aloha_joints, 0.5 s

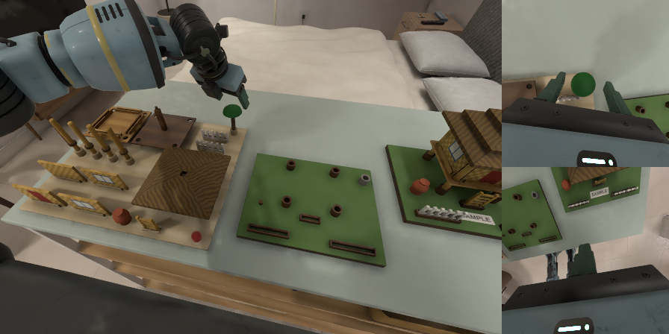R joints 13 129 28 111 128 -84 34, 421 -351 279, 0 -1 -100, -1 -100 1, 0. L joints 122 33 -92 83 -103 67 -144, 676 164 126, 44 -14 -89, -30 -95 0, 72. Torso joints 385. Base. Head 12 51. Camera 197 15 461, 61 12 -78, 20 -98 0
[2.123, 0.576, -1.608, 1.447, -1.798, 1.168, -2.519, 0.65, 0.231, 2.260, 0.485, 1.931, 2.231, -1.465, 0.598, 0.00, 0.385, 0.000, 0.000, 0.000, 0.201, 0.892]

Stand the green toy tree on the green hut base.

[2.115, 0.578, -1.624, 1.455, -1.814, 1.145, -2.506, 0.65, 0.229, 2.260, 0.485, 1.931, 2.231, -1.464, 0.598, 0.00, 0.385, 0.000, 0.000, 0.000, 0.200, 0.892]
